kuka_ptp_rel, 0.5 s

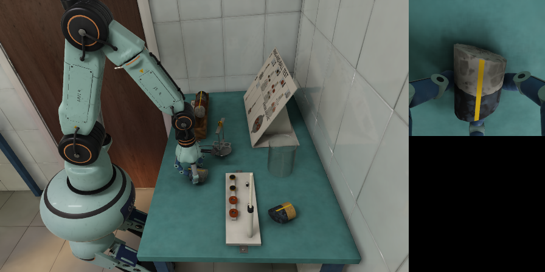R joints -7 7 137 -3 26 137, 291 39 847, 0 0 -100, -61 -80 0, 42, tips 0 -33 146, 27 21 146, -17 10 142. Torso joints 202. Base. Camera 440 -637 1545, -10 79 -61, 99 6 -9

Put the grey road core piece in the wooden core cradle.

PTP_REL {A1 -5.10, A2 -6.36, A3 -0.33, A4 -0.99, A5 6.95, A6 -2.22}
GRIP(26.8)
SET_thumb({thumb_x 0.0, thumb_y 2.4, thumb_z -1.1})
SET_index({index_x 0.4, index_y -4.7, index_z -0.7})
SET_middle({middle_x 0.8, middle_y 0.6, middle_z 1.1})
